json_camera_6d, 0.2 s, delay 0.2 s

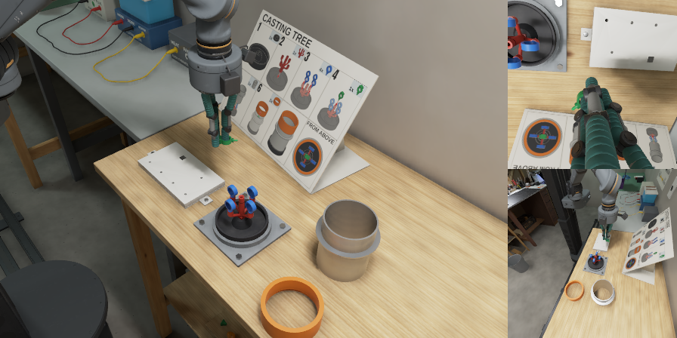R -74 -66 943, -1 75 66, -100 -1 0, 10. Base. Camera 1575, 1 -75 -66
{"arm": {"position": [-0.074, -0.066, 0.943], "rotation": [-0.009, 0.661, -0.750, -1.000, -0.014, -0.001], "gripper": 0.010}, "base": [0.000, 0.000, 0.000]}

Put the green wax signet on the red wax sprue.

{"arm": {"position": [-0.072, -0.065, 0.935], "rotation": [-0.228, 0.703, -0.674, -0.973, -0.147, 0.176], "gripper": 0.000}, "base": [0.000, 0.000, 0.000]}
